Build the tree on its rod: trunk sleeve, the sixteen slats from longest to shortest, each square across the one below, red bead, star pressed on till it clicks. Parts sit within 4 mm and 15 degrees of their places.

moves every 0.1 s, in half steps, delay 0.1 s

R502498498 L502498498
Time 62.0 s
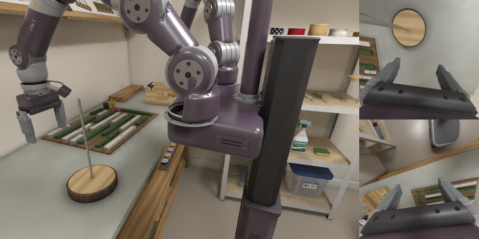C523 R502557536500600500466500406094e524450491 L399574392500600500465500406094e448468381

B500499502
B499497506
B497495513
B496492519
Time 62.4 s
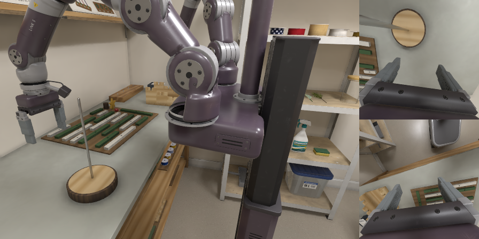C523 R501557536501600500467500406094e523450492 L400574391500600500466500406094e449467380

B495489526
B494487532
B493484539
B492482545
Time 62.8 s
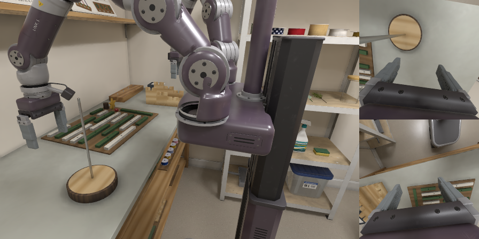C523 R495557536501600500475500403094e521450493 L406574384500600500474500403094e454467377

B491479551
B490477555
B490474561
B489473566
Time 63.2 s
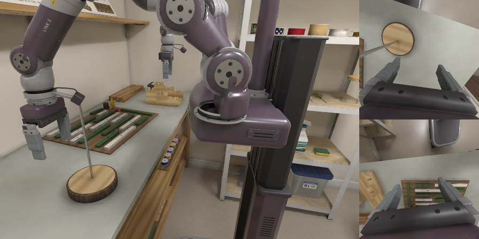C523 R482557535501600500489500401094e515450497 L417574371500600500489500401094e465467372

B488471571
B487469573
B487467578
B487466581
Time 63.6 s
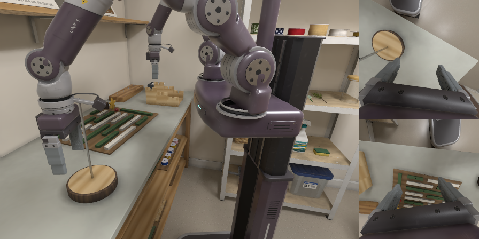C523 R466557531501600500510500401094e505450500 L435574357500600500510500400094e482468368

B486465584
B486465585
B486464587
B486463589
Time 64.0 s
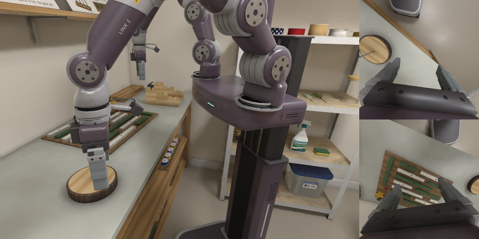C523 R447557522501600500534500406094e493450501 L460574346500600500534500406094e502468368

B486463588
B485462589
B485462589
B486463588
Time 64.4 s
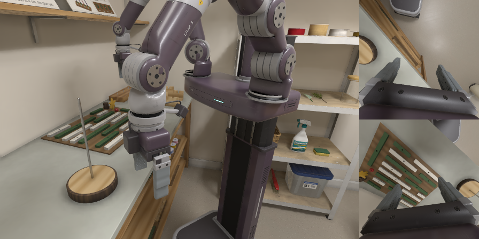C523 R431557507501600500557500418094e481450500 L489574340500600500557500418094e523468373

B486465586
B486465585
B487466582
B487467578
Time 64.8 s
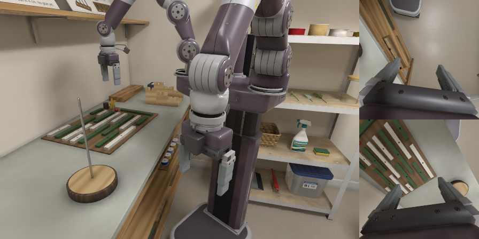C523 R419557490501600500576500434094e469450495 L516574343500600500575500434094e543468383

B487468577
B488470572
B488471568
B489473563
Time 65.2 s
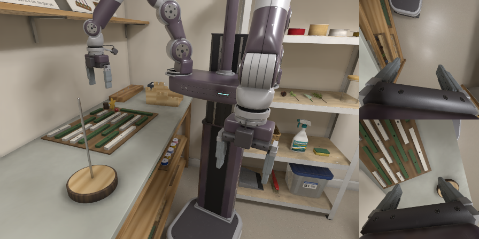C523 R413557473501600500588500452094e461450488 L540573350500600499588500452094e557468395

B490476558
B491478553
B491480548
B492483542
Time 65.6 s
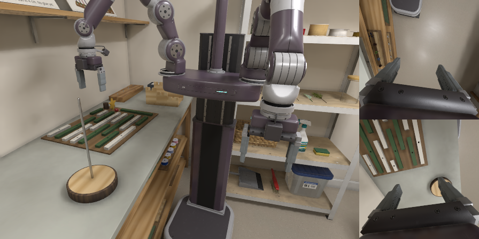C523 R410557460501600501595500468094e455450482 L556574359500600500594500467094e566468407

B494486536
B495488530
B496490523
B497493516
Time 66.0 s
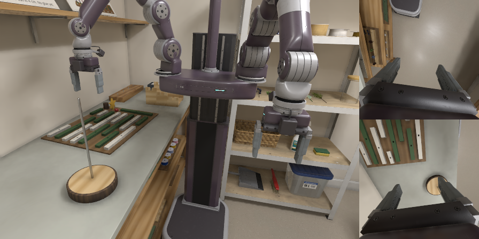C523 R410557451501600501597500477094e452450478 L565574366500600500597500477094e570468415

B498496510
hold
hold
hold
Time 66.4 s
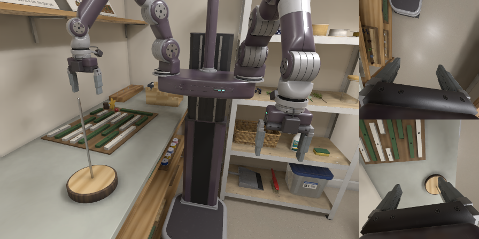C523 R410557449501600501598500480094e451450476 L567574368500600500598500479094e571468418

hold
hold
hold
R496504522504500500460
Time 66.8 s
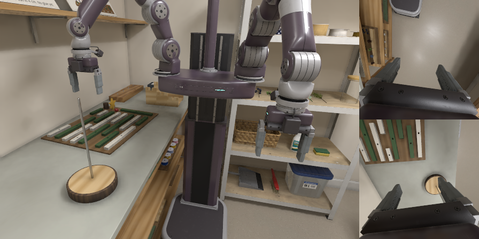C523 R410557449500600501598500479094e451450477 L567574368500600500598500479094e571468418

R490510545508500499460
R482520576512498497460
R478528596516498497480
R473532609520498496500
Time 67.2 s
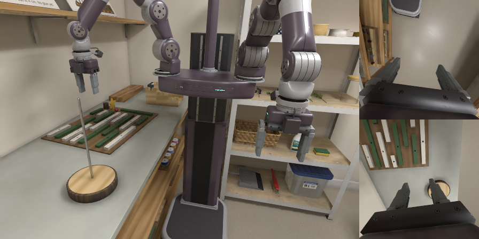C523 R407560460502600507598499480041e448451478 L567574368500600500598500479094e571467418

R471532613522498496500
R473532611522496498500
R473532613522496498500
R473532613522498498500
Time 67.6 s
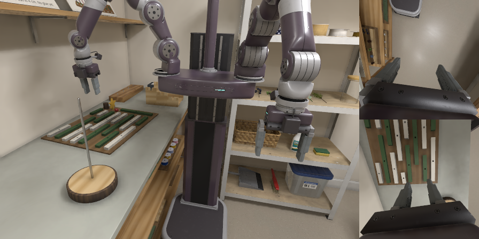C523 R401567482505598520598499482041e440455483 L567574368500600500598500479094e571468418

R473532613522498498500
R473532611520498498500
R473530611520496498500
R473530611522496498500
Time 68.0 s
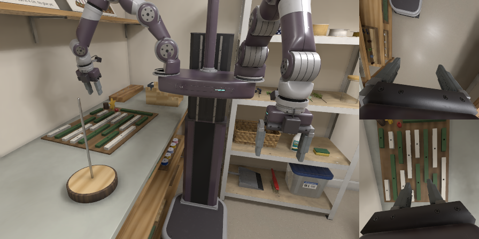C523 R395574505507594533599498483041e431462490 L567574368500600500598500479094e571468417

R473532613522496500500
R473530611522498500500
R475530610520498500500
R475530609520498498500
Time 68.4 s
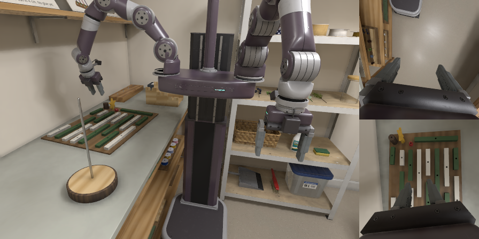C523 R389581528508589546599499485041e423470499 L567574368500600500598500479094e571468417

R473530609520496498500
R473530611520496500500
R473530609518496500500
R475530610518496500500
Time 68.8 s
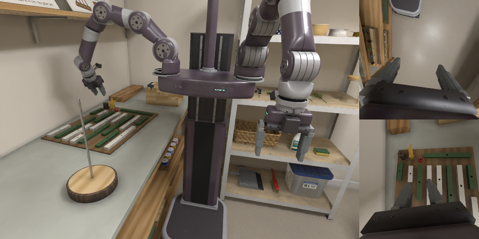C523 R383588550509582556599499486041e417481509 L567574368500600500598500479094e571468417

R475530609518496500500
R473530609518498500500
R473530609518498500500
R475528603518496500500
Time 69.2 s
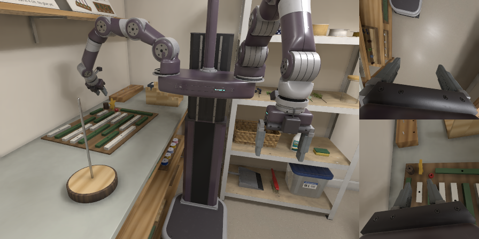C523 R378595572509575566599499487041e413495520 L567574368500600500598500479094e571468417

R476526596518496500500
R479522582514496501500
R484518568512496501500
R486514553510498501500
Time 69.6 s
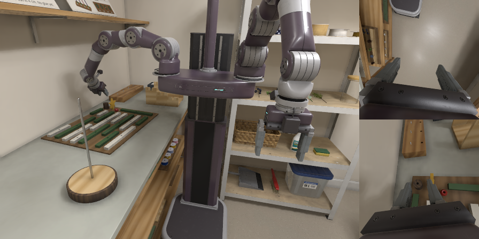C523 R373601591509568573599499489041e412510529 L567573368500600500598500479094e571468417

R489510541508498501500
R492506529506498501500
R495502516
R499500506
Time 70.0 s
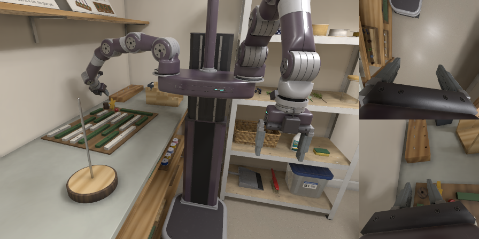C523 R371604599508564576599500490041e413520532 L567573368500600500598500479094e571468417

R500498502
hold
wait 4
R504496500
hold
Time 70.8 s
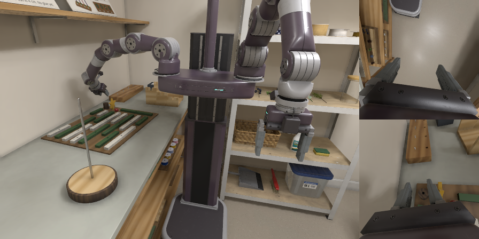C523 R370604599508564576600500490041e413521532 L567573368500600500598500479094e571468417

hold
hold
R504516500
R504534500
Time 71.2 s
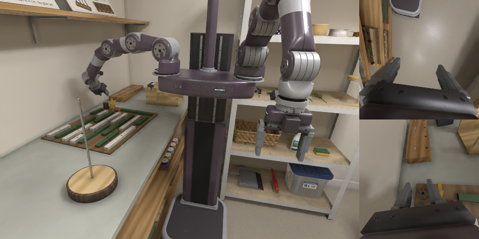C523 R370603599508564576600500490041e413520532 L567573368500600500598500479094e571468417

R506552499
R504560498500500500500
R504560498
R504552500
